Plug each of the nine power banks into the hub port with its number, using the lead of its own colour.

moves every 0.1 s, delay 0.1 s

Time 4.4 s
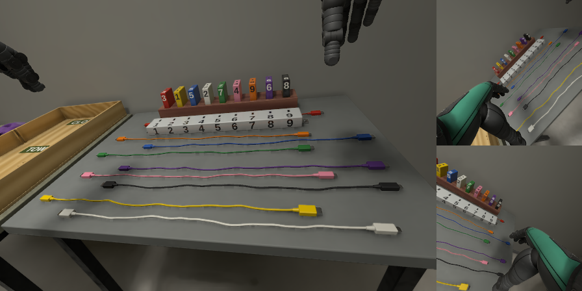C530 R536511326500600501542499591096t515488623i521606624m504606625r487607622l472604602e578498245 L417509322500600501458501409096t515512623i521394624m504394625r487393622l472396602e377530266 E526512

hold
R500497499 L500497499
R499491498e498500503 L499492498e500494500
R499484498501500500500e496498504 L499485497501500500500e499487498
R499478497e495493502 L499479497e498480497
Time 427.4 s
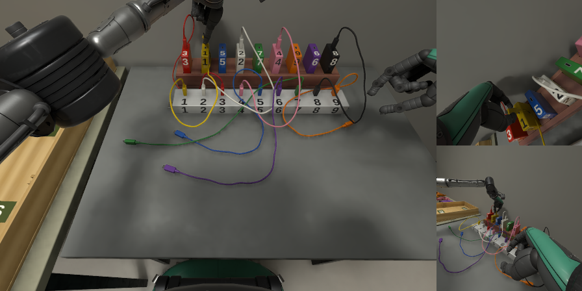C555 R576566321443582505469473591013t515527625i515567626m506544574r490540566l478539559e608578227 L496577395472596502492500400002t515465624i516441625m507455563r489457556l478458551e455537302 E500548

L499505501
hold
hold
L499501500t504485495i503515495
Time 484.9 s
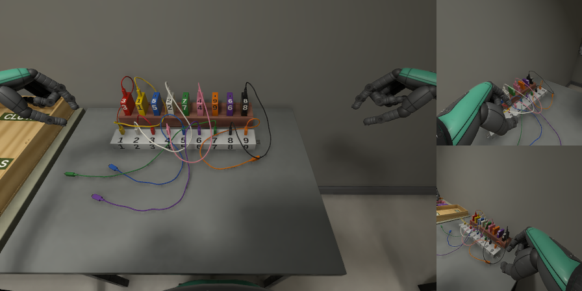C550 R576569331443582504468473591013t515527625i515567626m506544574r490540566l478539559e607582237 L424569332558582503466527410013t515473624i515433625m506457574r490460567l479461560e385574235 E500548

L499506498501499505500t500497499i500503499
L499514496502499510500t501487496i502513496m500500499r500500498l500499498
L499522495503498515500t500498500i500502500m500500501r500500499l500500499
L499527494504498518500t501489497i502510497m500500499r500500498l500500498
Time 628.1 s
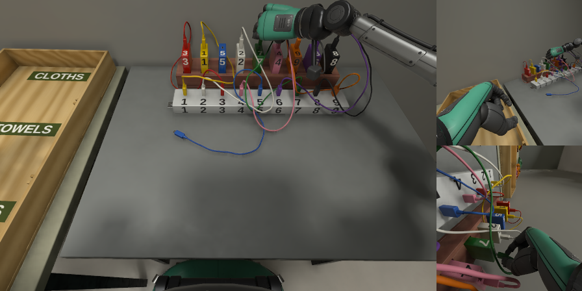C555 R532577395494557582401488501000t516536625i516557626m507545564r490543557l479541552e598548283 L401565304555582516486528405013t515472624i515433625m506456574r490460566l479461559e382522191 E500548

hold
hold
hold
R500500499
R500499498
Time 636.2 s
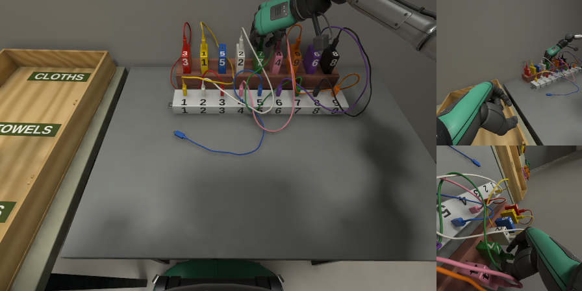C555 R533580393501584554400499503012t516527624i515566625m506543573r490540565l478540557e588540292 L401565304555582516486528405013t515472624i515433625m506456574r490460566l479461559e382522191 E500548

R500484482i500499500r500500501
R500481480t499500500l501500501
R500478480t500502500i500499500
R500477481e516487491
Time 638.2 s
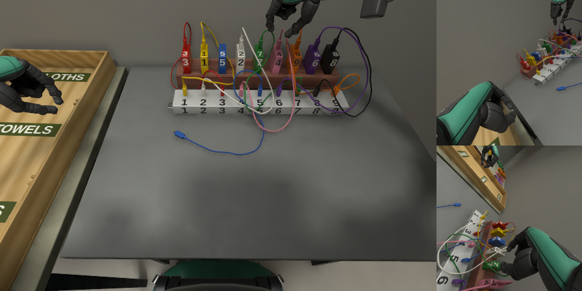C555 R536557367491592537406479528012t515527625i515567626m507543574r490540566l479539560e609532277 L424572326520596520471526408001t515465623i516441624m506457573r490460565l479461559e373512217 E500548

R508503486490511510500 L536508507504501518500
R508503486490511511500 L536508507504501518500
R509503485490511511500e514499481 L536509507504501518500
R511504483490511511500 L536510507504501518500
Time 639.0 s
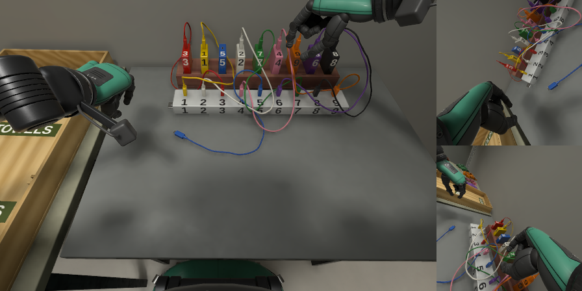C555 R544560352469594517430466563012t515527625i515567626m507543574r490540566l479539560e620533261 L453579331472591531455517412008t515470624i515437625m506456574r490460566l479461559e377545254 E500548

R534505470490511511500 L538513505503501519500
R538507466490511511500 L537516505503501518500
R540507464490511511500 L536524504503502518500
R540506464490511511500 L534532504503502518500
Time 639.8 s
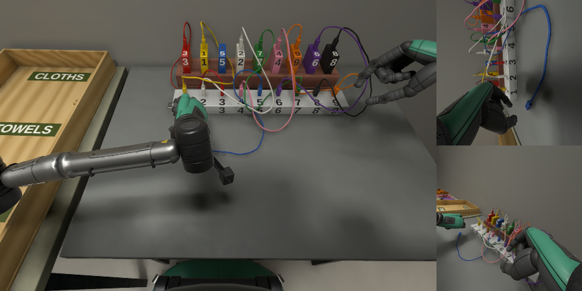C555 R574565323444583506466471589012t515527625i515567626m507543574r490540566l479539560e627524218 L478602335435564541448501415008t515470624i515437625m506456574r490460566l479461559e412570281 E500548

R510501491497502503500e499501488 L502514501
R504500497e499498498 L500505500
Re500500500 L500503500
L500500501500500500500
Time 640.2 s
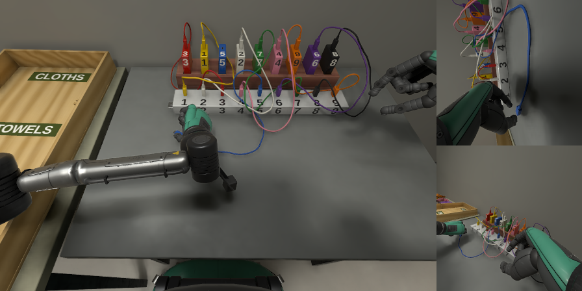C555 R577566321442581505469472591012t515527625i515567626m507543574r490540566l479539560e626524215 L479606335434563541447500415008t515470624i515437625m506456574r490460566l479461559e413571281 E500548

R500497501500500500500
R500501499
hold
hold
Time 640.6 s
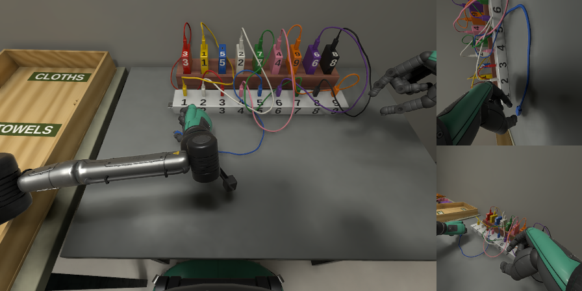C555 R577566321442581505469472591012t515527625i515567626m507543574r490540566l479539560e626525215 L479606335434563541447500415008t515470624i515437625m506456574r490460566l479461559e413571281 E500548

hold
hold
L499499499
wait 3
L499504500
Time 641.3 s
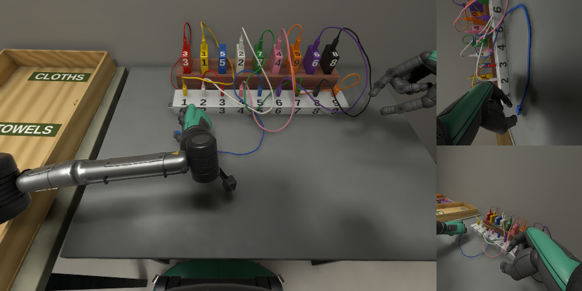C555 R577566321442581505469472591012t515527625i515567626m507543574r490540566l479539560e626525215 L479606335434563541447500415008t515470624i515437625m506456574r490460566l479461559e413571281 E500548

L499509500
L499511499500501500500
L500510499
L499507500
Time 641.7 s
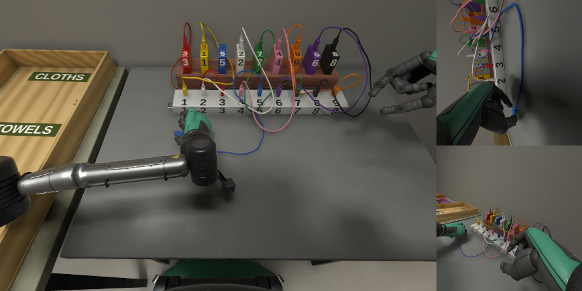C555 R577566321442581505469472591012t515527625i515567626m507543574r490540566l479539560e626525215 L479610335435563542446500416008t515470624i515437625m506456574r490460566l479461559e412572280 E500548

L500503500
Lt501500500i500499501
hold
Lt501497500i500500501
Lt501495500i501504500
Li501505500
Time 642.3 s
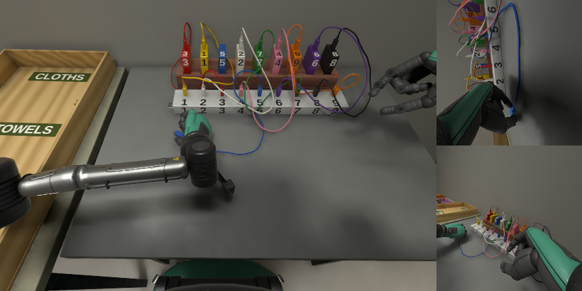C555 R577566321442581505469472591012t515527625i515567626m507543574r490540566l479539560e626525216 L479610335435563542446501416006t514468624i515438626m506457574r490460566l479461559e413573280 E500548

Lt501495500i501506500
Lt501495500i501507500
Lt501498500i501504499
Lt501494498i501508497m500500499r500500499l500500499
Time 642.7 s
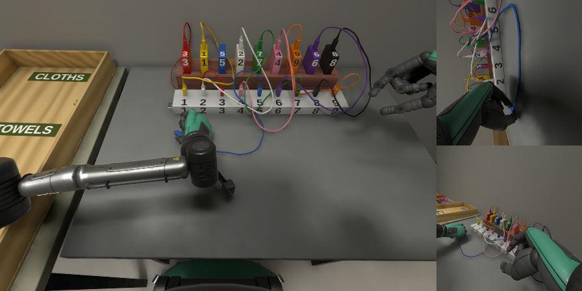C555 R577566321442581505469472591012t515527625i515567626m507543574r490540566l479539560e626525216 L479610335435563542446501416003t515466625i515440627m506457574r490460566l479461559e413573280 E500548

Lt501490496i502512495m500500497r500500497l501500497
Lt501489496
Li502513496m500500497r500500497l501499497
L499502499m500500497r500500497l501499497
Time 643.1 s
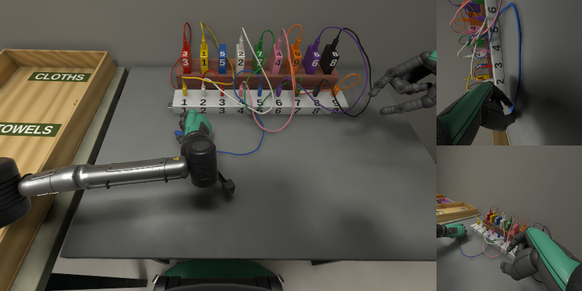C555 R577566321442581505469472591012t515527625i515567626m507543574r490540566l479539560e626525215 L479610335435563542446501416001t515464624i515440626m506456571r490460563l479461556e413573280 E500548

L499496499m500500497
L499490499m500500497r500500497l500500498
L499484500t501491498i502511497m500500497l500500498
L500484500t501494499i501507498m500500497r500499498
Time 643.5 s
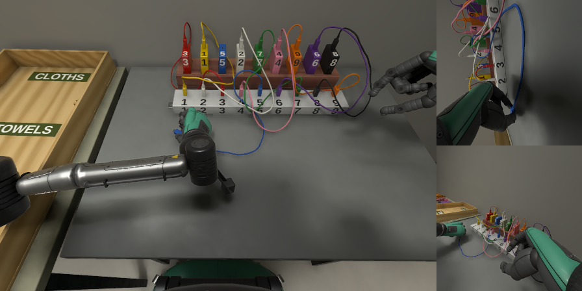C555 R577566321442581505469473591012t515527625i515567626m507543574r490540566l479539560e626524215 L479607335435563542446500416002t514465624i516441626m506456568r490460559l479460553e412572280 E500548

L500489500t501495499i501506498m500500497l500499499
Lm500500499r499498500l500499500
L500499500t501494498m500500501l500499501
Lr500499501l500500501
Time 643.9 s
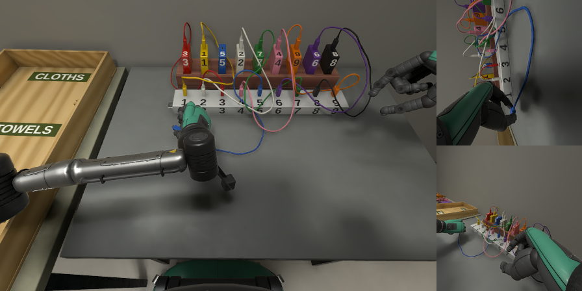C555 R577566321442581505469472591012t515527625i515567626m507543574r490540566l479539560e626525215 L479604335435563542446500416003t515466625i516441626m506456566r490459559l478459553e412571281 E500548

L500498500t501492498i501507498
L500492500t502488496i502512496m500500499r500500499
L500483500t502487496m500500498r500499498l500499499
L501469500i502513496m500500497l500499498e500490509
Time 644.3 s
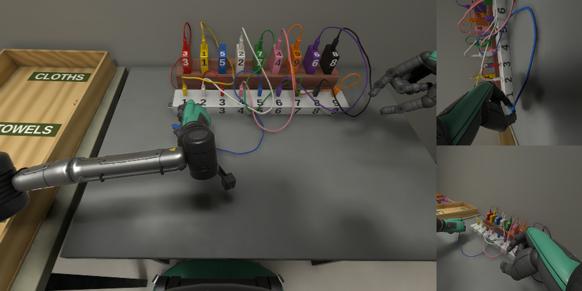C555 R577566321442581505469472591012t515527625i515567626m507543574r490540566l479539560e626525215 L479601335435563542446500416002t515465624i516441626m506456566r490458558l478459553e412570281 E500548

L502458502500499498500m500499498r500499498e502486512
L506454507499497493500e506488513
L510457511498496488500e510491512
L512466514498495485500
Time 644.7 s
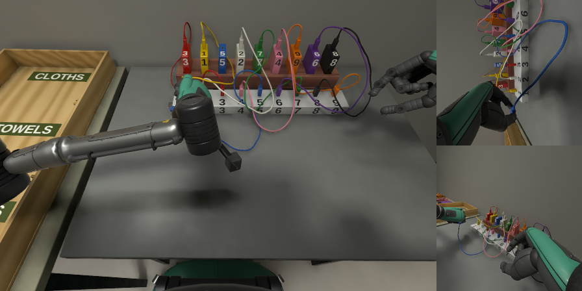C555 R577566321442581505469473591012t515527625i515567626m507543574r490540566l479539560e626524215 L481584337439569539449504414002t515465624i516441626m506455564r490457557l478458552e414565286 E500548

L513474516498494483500
L514479516498494483500
L514481516498494483500
L513482516498494482500
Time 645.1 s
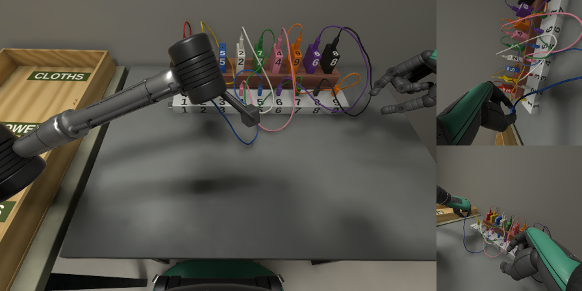C555 R577566321442581505469472591012t515527625i515567626m507543574r490540566l479539560e626524215 L487575342453582532457510410002t515465624i516441626m506455564r490457557l478458552e418565288 E500548

L513483517498494482500
L513483518498495483500
L513484520498495483500
L513484522498494482500
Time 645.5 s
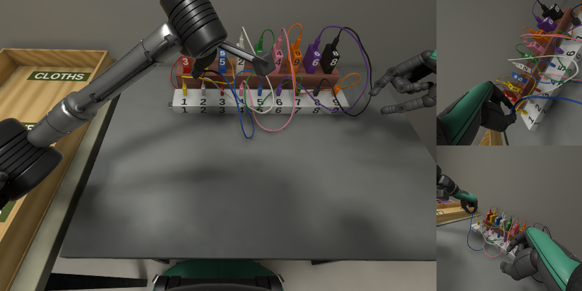C555 R577566321442581505469472591012t515527625i515567626m507543574r490540566l479539560e626524215 L494568350475594525469516406002t515465624i516441626m506455564r490457557l478458552e426565291 E500548

L512485525498494482500
L511486529499494483500
L510487534499494483500t502486496i502514495m500500499r500500499l500500499
L509489540499495483500t502484495i503516494e512490508
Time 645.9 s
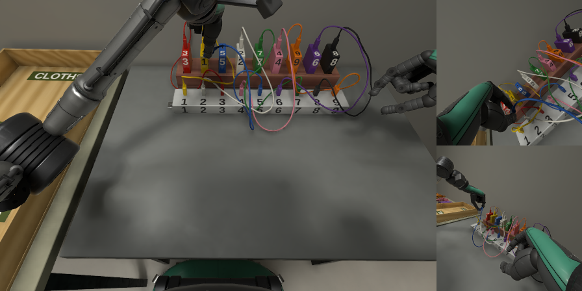C555 R577566321442581505469472591012t515527625i515567626m507543574r490540566l479539560e626524215 L500562362497598519482519403002t515465624i516441626m506455564r490457556l478458551e432564293 E500548

L508492546499495484500t502481493i503519492e507482510
L506495550499495485500t503479492i504521491e509480511
L504498550499496487500t503477491i504523490
L503506547499496488500t504474489i502525488
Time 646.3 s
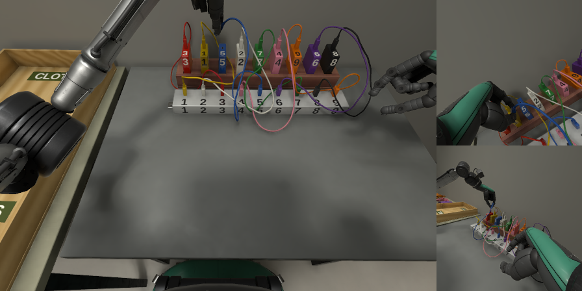C555 R577566321442581505469472591012t515527625i515567626m507543574r490540566l479539560e626524215 L504560379515597517491518402000t514464624i524443626m506455563r490457556l478458551e436558296 E500548

L503514542500496490500t508476490i497525488
L502525530500497493500t510476490i504525489
L500531517501498496500
L499529507501499498500
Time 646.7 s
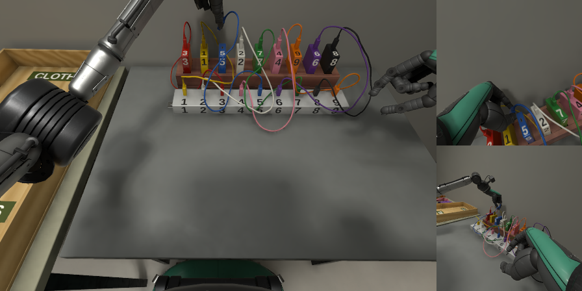C555 R577566321442581505469473591012t515527625i515567626m507543574r490540566l479539560e626524215 L506568394527595515498517401001t515464624i516442626m506455563r490457556l478458551e443556298 E500548

L499521502t504478491i504522490
L500511500t502486495i502515494r499499500
L500505499t501489497i501512496
hold
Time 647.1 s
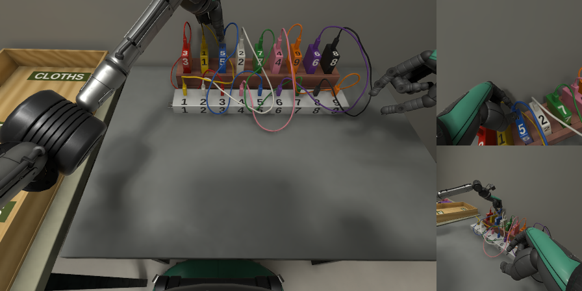C555 R577566321442581505469472591012t515527625i515567626m507543574r490540566l479539560e626524215 L506574395527595516498517401002t516465624i516441626m506455563r490457556l478458551e443559297 E500548

Lt502488496
hold
hold
L503502499502502500500
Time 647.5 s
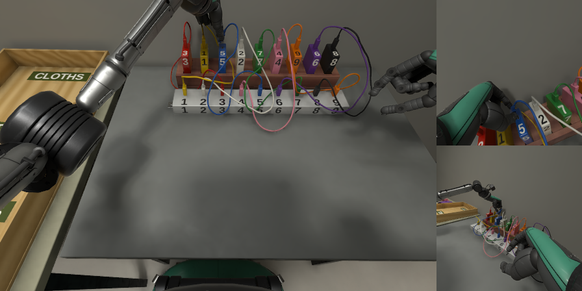C555 R577566321442581505469472591012t515527625i515567626m507543574r490540566l479539560e626524215 L506574395527595516498517402002t516465624i516441626m506455563r489457556l478458551e443559297 E500548

L506503498503505500500
L508504497504506500500
L507504498504505500500
L505503499502503500500
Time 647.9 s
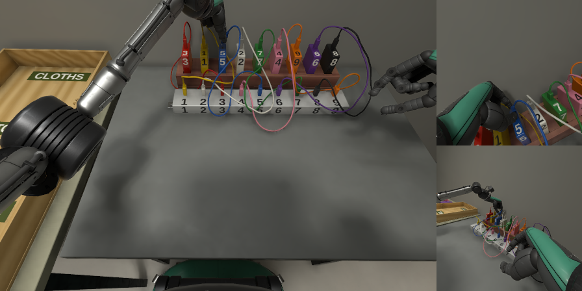C555 R577566321442581505469472591012t515527625i515567626m507543574r490540566l479539560e626524215 L509576394529594519492522403002t516465624i516441626m506455563r489457556l478458551e442561295 E500548

hold
hold
Lt500488496
hold
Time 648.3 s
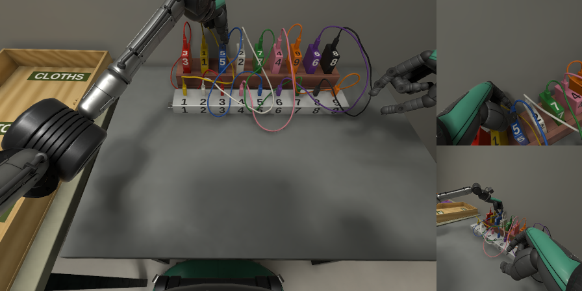C555 R577566321442581505469472591012t515527625i515567626m507543574r490540566l479539560e626524215 L509576394529594519491523403002t516465624i516441626m506455563r489457556l478458551e442561295 E500548

hold
hold
hold
L500501498501499500500t502490497
L500503498502498500500t502491497i502511496
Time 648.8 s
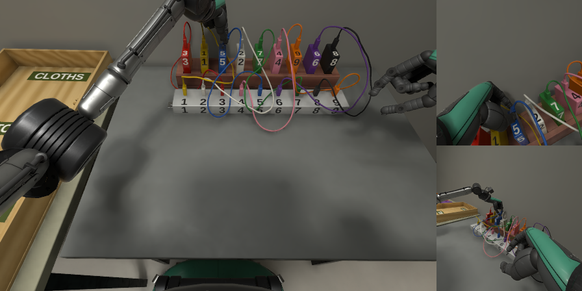C555 R577566321442581505469472591012t515527625i515567626m507543574r490540566l479539560e626524215 L509576394529594519491523403002t515465624i516441626m506455563r489457556l478458551e442561295 E500548

L500505498t501492498
L500505499500499500500i502509497
L498503498i501508498l501500501
L497502498i501507498m500500501r500501501
